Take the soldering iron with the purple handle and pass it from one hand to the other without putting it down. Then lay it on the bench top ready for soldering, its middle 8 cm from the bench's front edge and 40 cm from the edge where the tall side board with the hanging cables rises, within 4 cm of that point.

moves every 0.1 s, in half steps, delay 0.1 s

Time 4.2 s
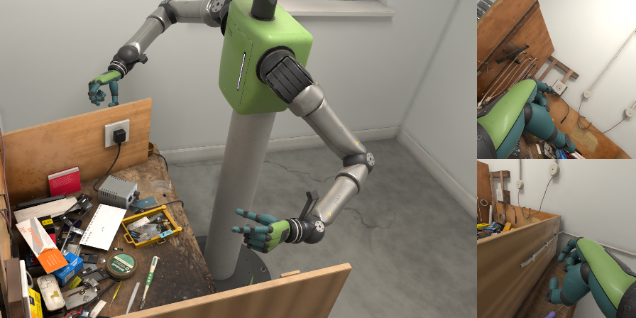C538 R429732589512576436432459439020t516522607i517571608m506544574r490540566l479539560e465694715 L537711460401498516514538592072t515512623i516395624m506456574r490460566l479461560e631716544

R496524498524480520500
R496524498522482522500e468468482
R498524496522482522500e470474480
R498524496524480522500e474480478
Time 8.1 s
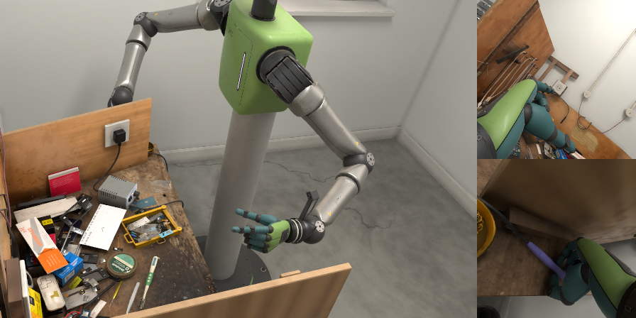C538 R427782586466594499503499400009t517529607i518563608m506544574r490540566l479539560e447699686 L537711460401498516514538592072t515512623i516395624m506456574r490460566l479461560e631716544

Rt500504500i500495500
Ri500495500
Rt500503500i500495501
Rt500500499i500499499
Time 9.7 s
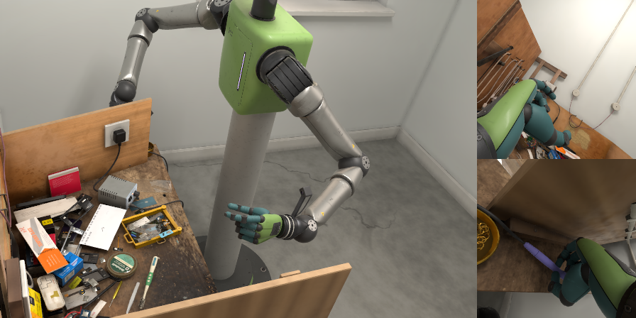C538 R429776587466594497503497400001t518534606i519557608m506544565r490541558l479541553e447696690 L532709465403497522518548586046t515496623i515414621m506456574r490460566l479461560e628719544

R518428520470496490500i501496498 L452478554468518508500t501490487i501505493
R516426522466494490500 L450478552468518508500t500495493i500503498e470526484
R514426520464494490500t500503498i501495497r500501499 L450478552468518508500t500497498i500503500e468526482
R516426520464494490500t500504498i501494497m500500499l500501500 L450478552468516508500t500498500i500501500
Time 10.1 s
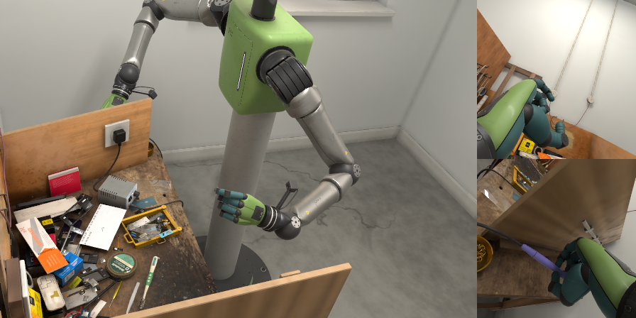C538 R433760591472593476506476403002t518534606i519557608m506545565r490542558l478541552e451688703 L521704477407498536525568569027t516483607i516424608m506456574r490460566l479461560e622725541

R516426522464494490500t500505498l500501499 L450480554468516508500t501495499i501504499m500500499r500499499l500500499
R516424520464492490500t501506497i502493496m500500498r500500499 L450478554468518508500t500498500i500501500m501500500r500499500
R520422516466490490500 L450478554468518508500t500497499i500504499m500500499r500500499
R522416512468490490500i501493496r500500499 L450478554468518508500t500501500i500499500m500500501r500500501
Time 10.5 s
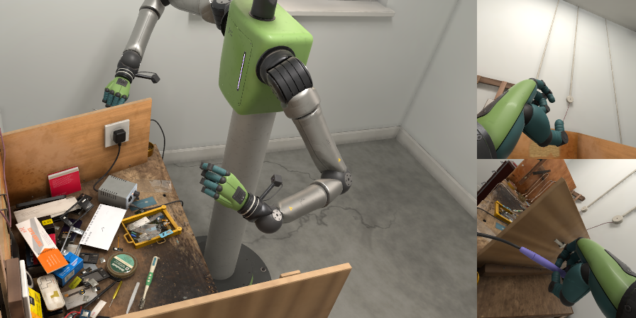C538 R437741594481583448508448415001t517534606i519556608m506545563r490543557l478542551e456677713 L509699491413504548528585544022t516479606i517427607m506456574r490459566l479461559e616729535

R526410510472488488500t501507497i500492496 L450476556466518508500i500499500e464512456
R530406506474486488500 L446476558468518508500l500500501e460510454
R530402504474484488500 L444476560468518508500e458506450
R530402502476484488500 L442474564468516506500e456502446
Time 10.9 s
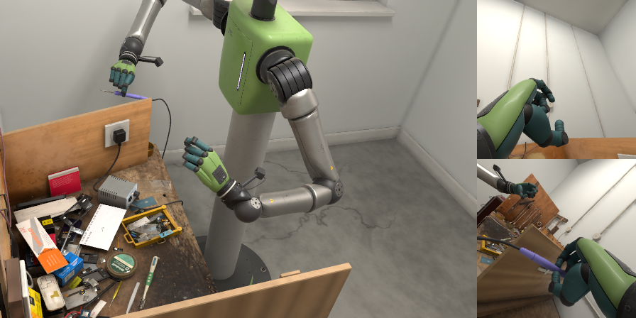C538 R444721596493571430510431429001t517534606i519556608m506545563r490543556l478542551e459666718 L498695503419511558526595518023t516480606i517427607m506456575r490460566l479461560e608732526

R530402500476484488500 L440472566468516506500e450500442
R528412488478486490500 L440472566468516508500
R520428472480488492500 L442472566468518508500
R514442448484490494500 L438472566468518508500
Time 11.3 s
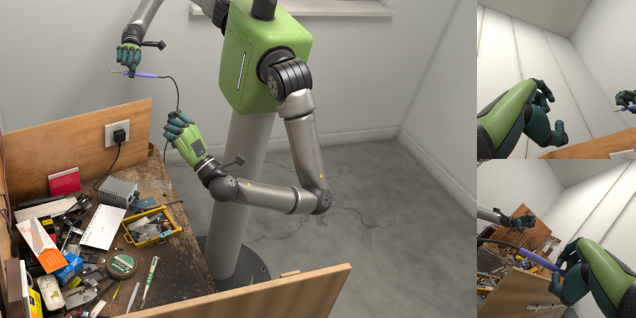C538 R450700594506558419511419443001t517534606i519556608m506545563r490543556l478542551e462662721 L485689518426522564522597491023t516480606i517427607m506456575r490460567l479461560e597732513

R506462422490492496500 L440474564468516508500e422486436
R502476404492494500500 L440472566468516508500e414482440
R498482398492494500500 L440472566470516508500e408476442
R498484396494494500500 L446474560472514508500e412474452
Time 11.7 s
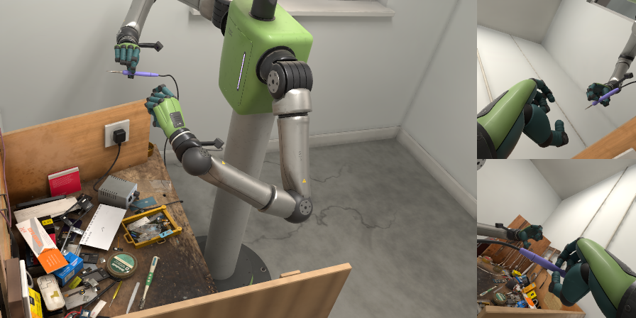C538 R452692579512552415512415449001t517534606i519556608m506545563r490543556l478542551e451663710 L473684531433533566514594468023t516480606i517427607m506456575r490460567l479461560e580728498

R498484394494496502500 L456480548478512506500e422476466
R498486408494498502500 L470486532486508504500e446482480
R498488422494498502500 L484490518492504502500e468490490
R498492448496498500500 L494496506496502500500
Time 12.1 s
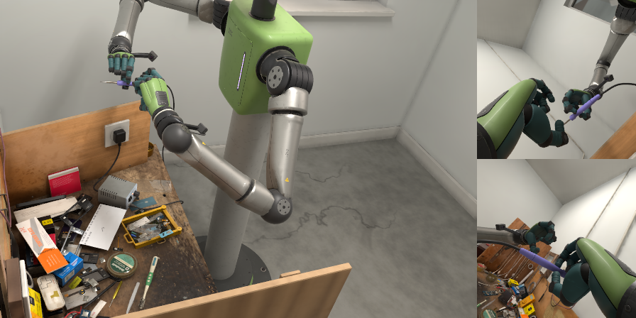C538 R452688555516548414515412454001t517534606i519556608m506545563r490543556l478542551e439667690 L463680542437542566506587451023t516480606i517427607m506456575r490460567l479461560e564723490

R498496472
R498500488 L500500502
Rt502505498i501494497
Rt502503499i501496498 L500500500
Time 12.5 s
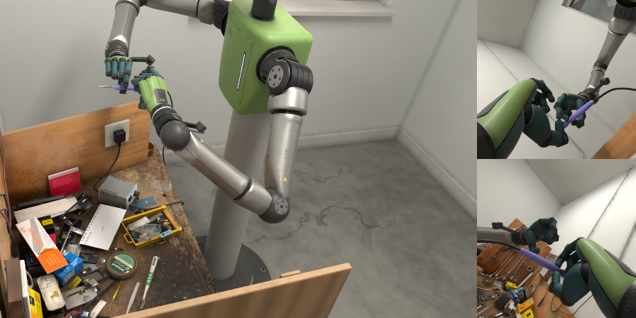C538 R451688549517547413515412455001t517534606i519556608m506545563r490543556l478542551e436669683 L463680543438542566506586450023t516480606i517427607m506456575r490460567l479461560e562722489

Rm500500501r500500501l501500501
Rm500500502
Rl501499501
hold
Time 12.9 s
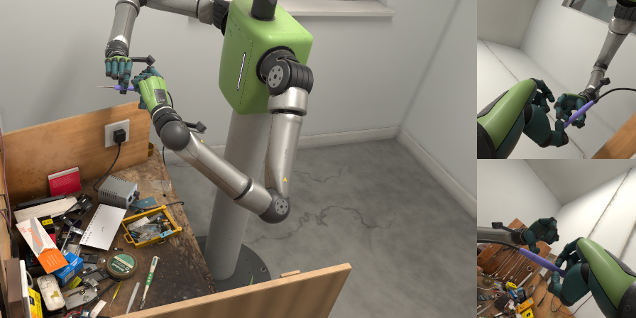C538 R451688549516547413515412455002t517534607i519556608m506545564r490543557l479542552e436669683 L463680543438542566506586450023t516480606i517427607m506456575r490460567l479461560e562722489

L500502502500498500500
L500506508500496502500
L498514522502490504500
L494526538502484508500
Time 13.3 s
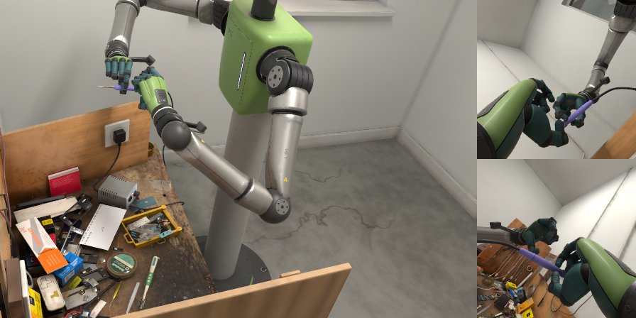C538 R451688549516547413515412455002t517534607i519556608m506545565r490543557l479541552e436669683 L463681544436542564506586450023t516480606i517427607m506456575r490460567l479461560e563723490

L492530544502482508500
L490528544502486506500
L490522538502490504500
L490518532
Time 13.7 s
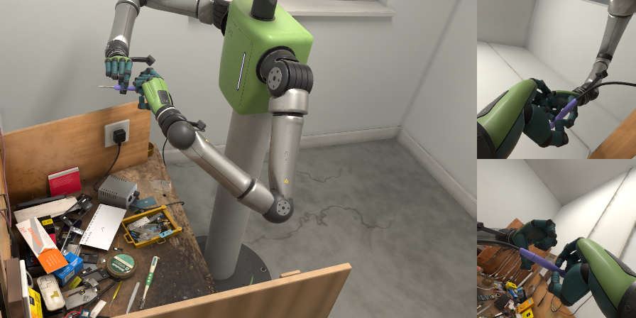C538 R451688549516547413515412455002t517534607i519556608m506545565r490543557l479541552e436669683 L461686552428538558507587452023t516480606i517427607m506456575r490460567l479461560e567728496

L492514522
L494508510
L496502504
hold
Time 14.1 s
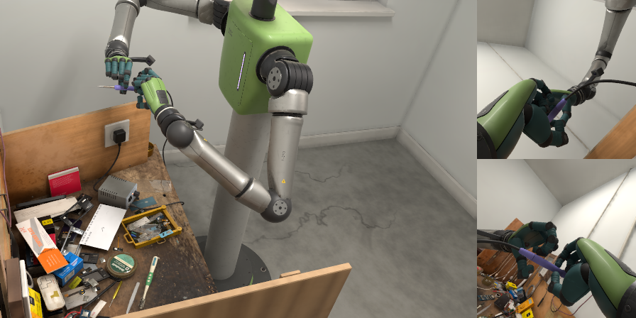C538 R451688549516547413515412455002t517534607i519556608m506545565r490543557l479541552e436669683 L459689557426537556508588453023t516480606i517427607m506456575r490460567l479461560e566730498

L500500500
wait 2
L500500498t500496500i500505500
L502500496
Lt501496500
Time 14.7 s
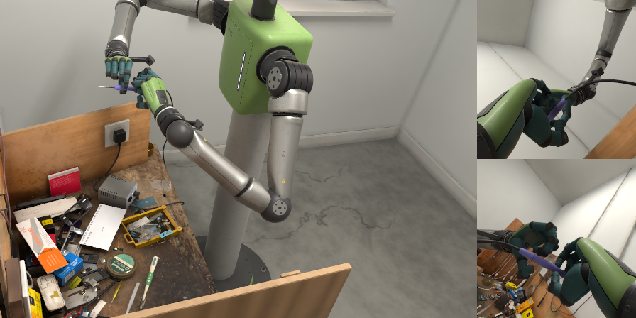C538 R451688549516547413515412455002t517534607i519556608m506545565r490543557l479541552e436669683 L459689557426537557508588453021t516478606i517429607m506456575r490460567l479461560e566730498

Lt501497500i501505500
hold
Lt500498500i500505500
Lt500497500i500505500
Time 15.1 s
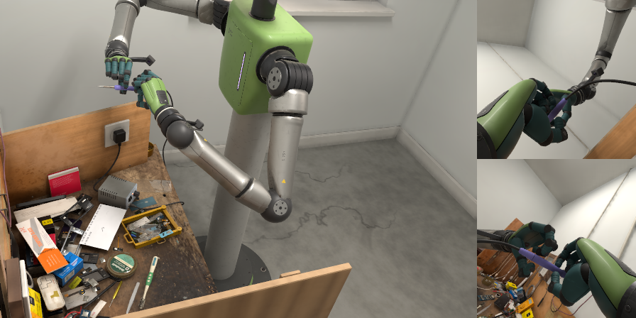C538 R451688549516547413515412455002t517534607i519556608m506545565r490543557l479541552e436669683 L459689556426537556508588453014t517474606i518434607m506456575r490460567l479461560e566730498

Li500505500
Lt500497500i500505500
Lt500496500i500505500
Lt500496500i500505500
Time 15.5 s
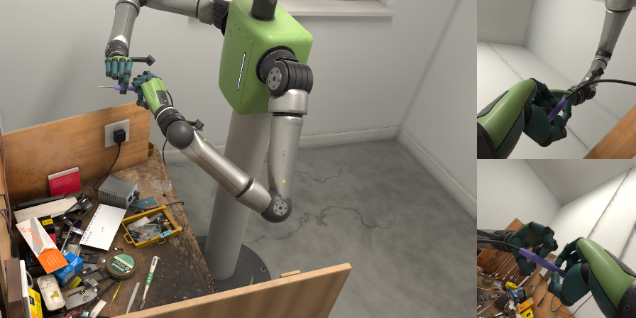C538 R451688549516547413515412455002t517534607i519556608m506545565r490543557l479541552e436669683 L459689556426537556508588453008t517471606i518440608m506456575r490460567l479461560e566730498

Lt500496500i500505500
Lt500496500i500505500
Lt500500499i500502499m500500499r500500499l500500499
Lt501497498i501504497m500500497r500500497l500499498
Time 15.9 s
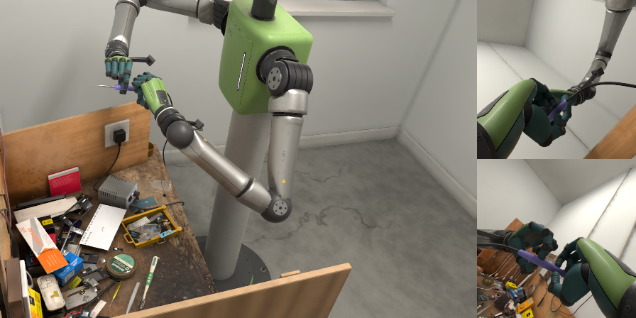C538 R451688549516547413515412455002t517534607i519556608m506545565r490543557l479541552e436669683 L459689556426537557508588453003t517468607i518443609m506456575r490460567l479461560e566730498

Lt501494496i501507495l501500497
Lt501493497m500500497r500500497l501499497
Lt501493497i502509495m500500497r500500497
Lm500500497r500500497l501500498
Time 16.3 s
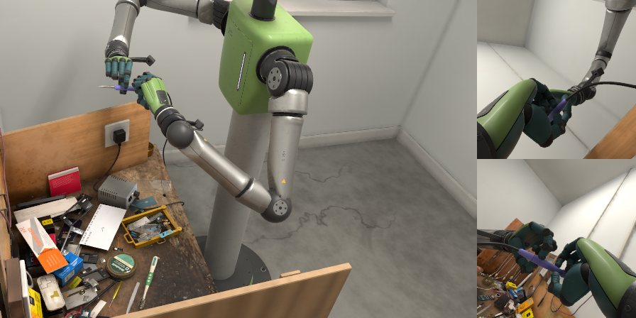C538 R451688549516547413515412455002t517534607i519556608m506545565r490543557l479541552e436669683 L459689556426537557508588453002t518467606i518443608m506456572r490460564l479461557e566730498

Lm500500497r500500497l500500498
Rt501503499i500497499l500500501 Lm500500497r500500497l500500498
Rt500501500i500499500l500500501
Rt500499500i500501500l500500499 Lm500500497r500499497l500499498
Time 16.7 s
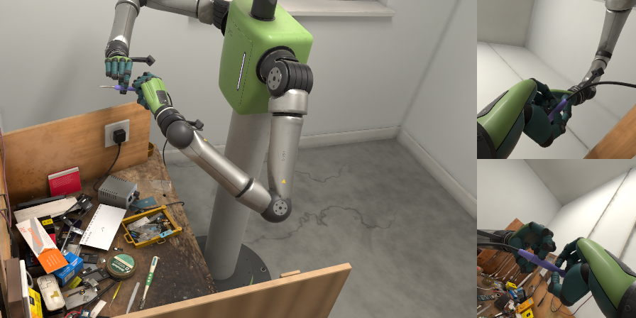C538 R451688549516547413515412456002t517533607i519556608m506545565r490543557l479541552e436669683 L459689556426537556508588453002t518466606i519443608m506456567r490460560l479460554e566730498

Ri500501500l500500499
Rt500498499i500502499 Lm500500497r500499498l500499498
Rt500497499i500503499
Rt500494500i499507500m500500501r500499501l501500502 Lm500499498r499499499l500499499
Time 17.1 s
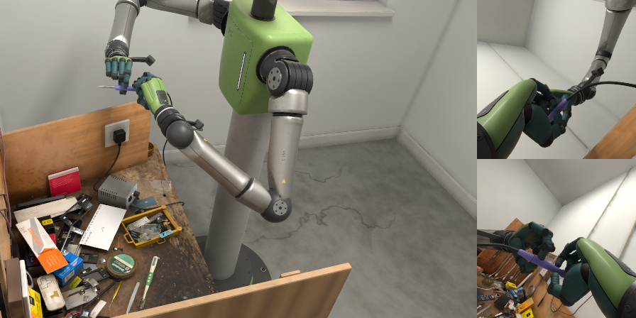C538 R451688549516547413515412455005t517532607i519558608m506545565r490543557l478541551e436669683 L459689556426537557508588453002t518466606i519443608m506456565r490459558l478459552e566730498

Rt499490500i498512500m500499505r500498504l501498503
Rt499490499i498514500m500500506r500499504l501499505
Rt499493500m500500506r500499503l500499503 Lr500499499l500500499
Rt500497500m500500505r500500502l500500502
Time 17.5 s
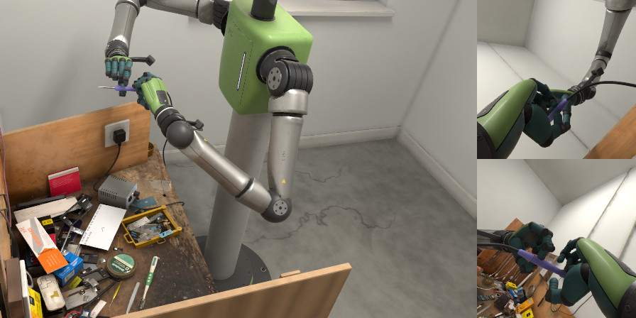C538 R451688549517547413515412455022t516521606i517571607m506544570r490541561l479539555e436669683 L459689556426537556508588453002t518467606i519443608m506455563r490458557l478458551e566730498

Rr500500502l500500502
Rr500500502
Rr500500502l500500502
Rr500500502l500500502
Rm500500501
R500498502
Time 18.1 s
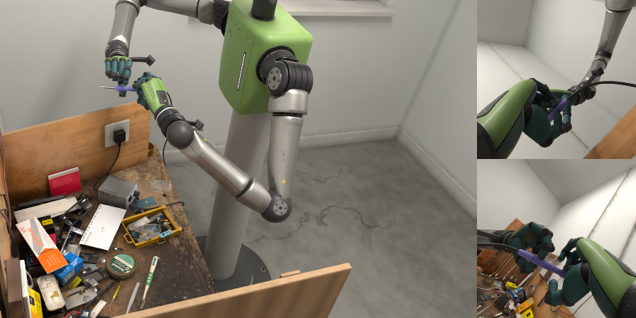C538 R451688549516547413515412455025t517519607i516574607m506544574r490541565l478539559e436669683 L459689556426537556508588453002t518467606i519443608m506455563r490457556l478458551e566730498

R498496506r500499501
R496492514 L500500498
R492486526 L502504492
R490482540 L506510484498498498500
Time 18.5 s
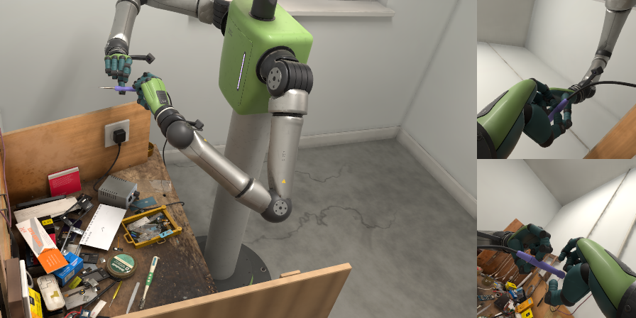C538 R451687551516547413515412455025t517519607i516574607m506544574r490540566l478539559e437668684 L459689556426537557508588453002t518467606i519443608m506455563r490457556l478458551e566730498

R488484552 L512518468494494494500e530490490
R488486562 L520526452492492490500e546482482
R488492566 L530532436488488486500e566466472
R488496572 L540538426484484480500e582450464
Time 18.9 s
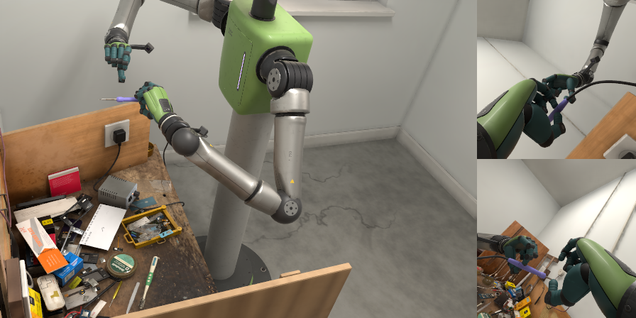C538 R448683563516547413515412456025t517519607i516574607m506544574r490540566l478539559e441663694 L462694547426543551515585449002t518467606i519443608m506455563r490457556l478458551e572728496

R492498570 L544538422482482478500
R490500572 L548540418482480476500
R490500564 L550540418480478476500
R492500554 L548540420480478476500e580424480
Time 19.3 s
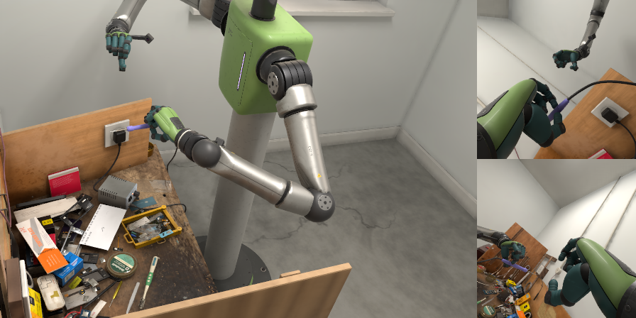C538 R446683579516547413515412456025t517519607i516574607m506544574r490540566l478539559e449659707 L473703529429561534536574442002t518466606i519443608m506455563r490457556l478458551e591715489

R494502538 L548540418480478476500e572432492
R496502522 L548542418480478476500e564440500
R498500508 L548542418480480474500e556450506
L546544418480480476500
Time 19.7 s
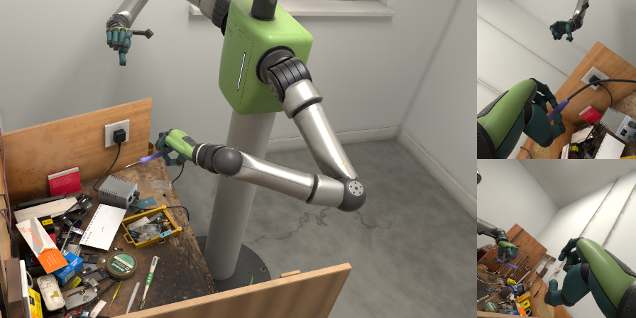C538 R445683586516547413515412456025t517519607i516574607m506544574r490540566l478539559e454658714 L484713511437577513557556440002t518466606i519443608m506455563r490457556l478458551e607701487

L546550422480480476500
L546556430482480478500
L542566442482482480500
L542578450484484480500
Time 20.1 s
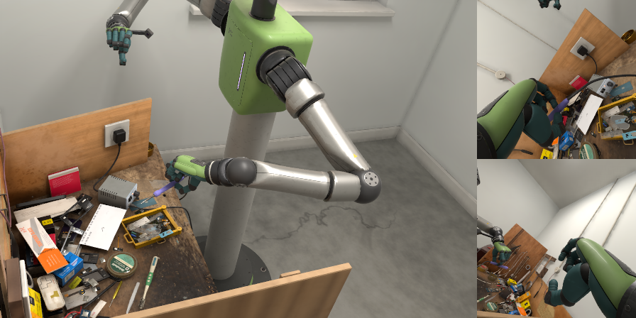C538 R445683586517547413515412455025t517519607i516574607m506544574r490540566l478539559e454658714 L494724495451587493573537443002t518466606i519443608m506455563r490457556l478458551e617695491

L544586454486484482500
L542588460486484484500
L540590460486486484500e516496514
L540590460486486482500
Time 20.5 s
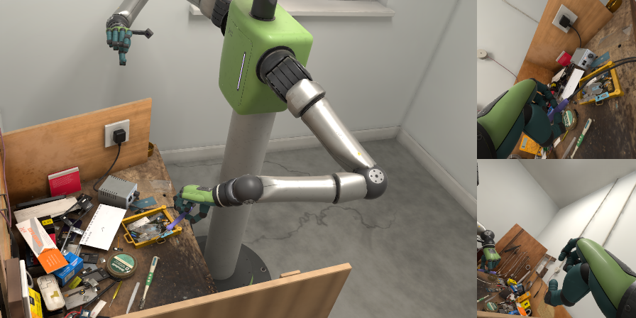C538 R445683586517547413515412455025t517519607i516574607m506544574r490540566l478539559e454658714 L504743485464591479583521449002t518466606i519443608m506455563r490457556l478458551e622695495

L540588462486486482500
L540584464486486484500
L534574466488488486500e502516514
L526558474492490490500e500514508
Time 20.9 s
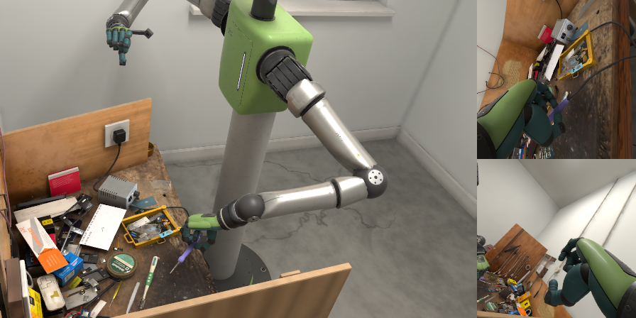C538 R445683586517547413515412455025t517519607i516574607m506544574r490540566l478539559e454658714 L514762476478592467590505457002t518466606i519443608m506455563r490457556l478458551e623696498

L516536484494494494500
L508516492
L504506496498498498500
L500500500
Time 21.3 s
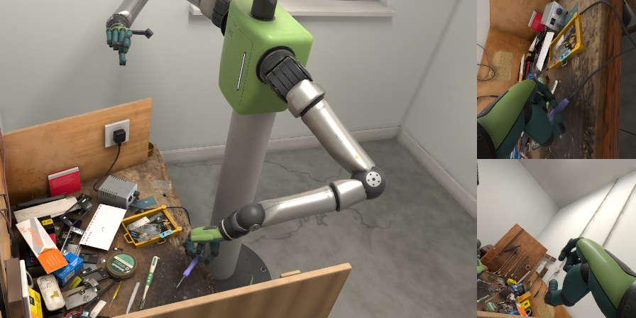C538 R445683586517547413515412455025t517519607i516574607m506544574r490540566l478539559e454658714 L517769472483591463592500460002t518466606i519443608m506455563r490457556l478458551e623699499

hold
hold
hold
hold
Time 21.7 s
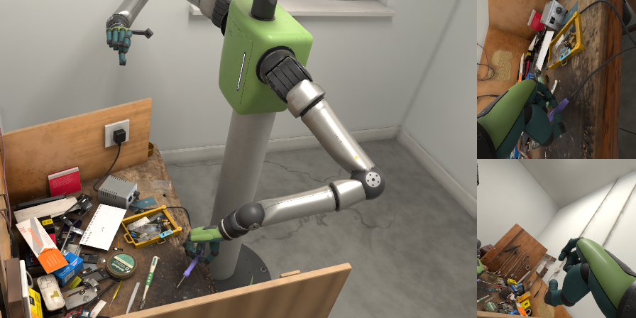C538 R445683586517547413515412455025t517519607i516574607m506544574r490540566l478539559e454658714 L517769472484591462592500460002t518466606i519443608m506455563r490457556l478458551e623699500

hold
hold
hold
hold
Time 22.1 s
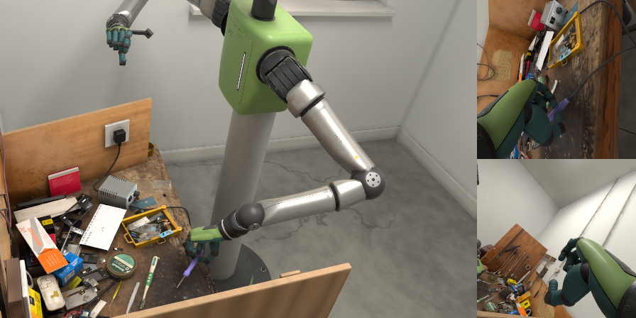C538 R445683586517547413515412455025t517519607i516574607m506544574r490540566l478539559e454658714 L517769472484591462592500460002t518466606i519443608m506455563r490457556l478458551e623699500

hold
Lt499494497i501510494
hold
hold
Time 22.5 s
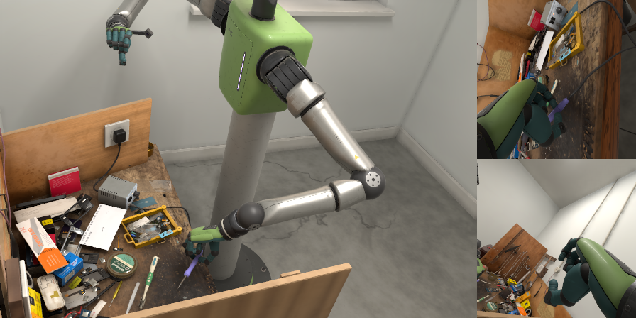C538 R445683586517547413515412455025t517519607i516574607m506544574r490540566l478539559e454658714 L517769472484591462592500460002t518466606i518443608m506455563r490457556l478458551e623699500

hold
hold
hold
hold
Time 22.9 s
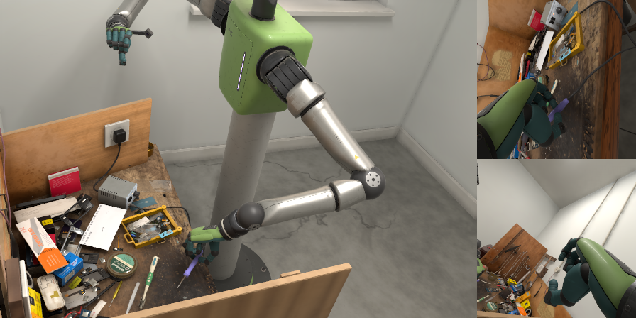C538 R445683586517547413515412455025t517519607i516574607m506544574r490540566l478539559e454658714 L517769472484591462592500460002t518466606i518443608m506455563r490457556l478458551e623699500

hold
L500506498
L498512496
L494526492
L490538488500502500500
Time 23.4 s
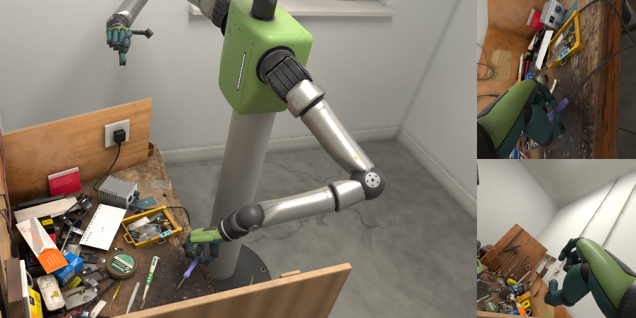C538 R445683586517547413515412455025t517519607i516574607m506544574r490540566l478539559e454658714 L517770472484591462592500460002t518466606i518443608m506455563r490457556l478458551e623700500

L490542488e478510486
L492538490
L496530496
L498524498
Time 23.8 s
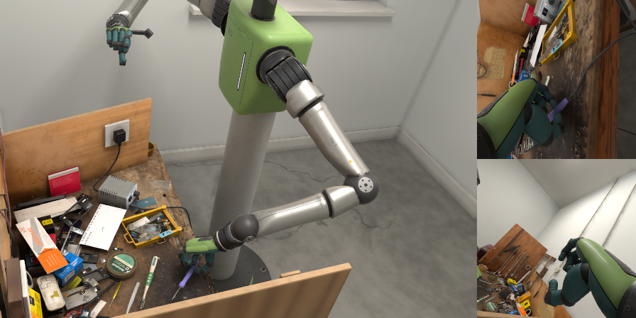C538 R445683586517547413515412455025t517519607i516574607m506544574r490540566l478539559e454658714 L515778470484591462591500460002t518466606i518443608m506455563r490457556l478458551e619702497

L500514500
L500506500
hold
hold
